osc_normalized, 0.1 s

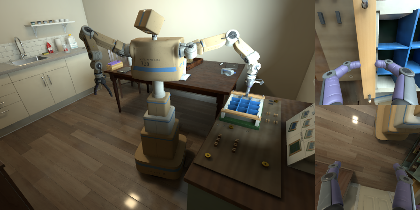R 295 -366 148, 0 0 -100, 0 100 0, 126, tips 0 -74 146, 0 74 147. L 0 727 84, 0 1 -100, 96 -27 0, 28, tips 0 23 129, 0 -21 130. Base. Camera 1321 432 713, -82 -28 -49, -29 96 -6

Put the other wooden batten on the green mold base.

[0.000, 0.000, 0.000, 0.000, 0.000, 0.000, -1.00, 0.000, 0.000, 0.000, 0.000, 0.000, 0.000, 0.000, 0.000, 0.000, 0.000, 0.000, 0.000, 0.79, 0.000, 0.016, 0.013, 0.000, -0.026, 0.022, 0.000, 0.000, 0.000]
